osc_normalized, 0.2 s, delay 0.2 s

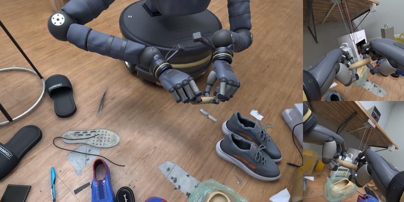R 564 -218 313, 75 28 -60, 64 -9 76, 6, tips 17 31 106, 18 61 108, 6 45 63, -10 43 56, -22 42 51. L 570 -173 309, 37 -50 -78, -85 15 -50, 5, tips 18 -31 107, 19 -60 108, 6 -43 70, -10 -40 62, -21 -39 56. Camera 835 -517 765, -56 30 -77, 40 91 7

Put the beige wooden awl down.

[0.000, 0.000, 0.000, 0.000, 0.000, 0.000, 0.79, 0.000, -0.025, 0.004, -0.001, 0.026, 0.004, 0.000, 0.000, 0.000, 0.000, 0.000, 0.000, 0.000, 0.000, 0.000, 0.000, 0.000, 0.000, 0.000, 0.000, 0.000, 1.00, 0.000, 0.000, 0.000, 0.000, 0.000, 0.000, 0.000, 0.000, -0.009, 0.000, -0.003, -0.008, -0.001, -0.004, -0.006]
